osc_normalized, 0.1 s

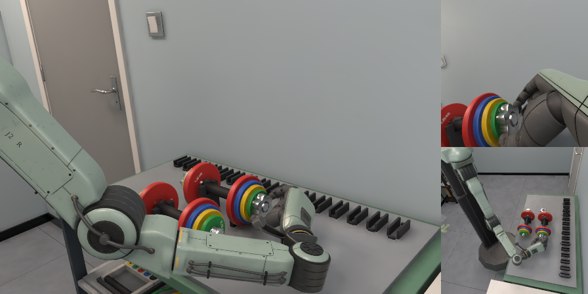R 604 177 84, -37 86 -36, 74 50 44, 33, tips 20 20 149, 19 92 150, 8 52 89, -13 48 80. Base. Camera 387 -696 554, 13 93 -33, 98 -17 -8

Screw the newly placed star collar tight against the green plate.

[0.000, 0.000, 0.000, 0.000, 0.000, 0.000, 0.52, -0.001, 0.006, 0.000, 0.000, -0.007, 0.000, 0.000, 0.000, 0.000, 0.000, 0.000, 0.000, 0.000, 0.000, 0.000]
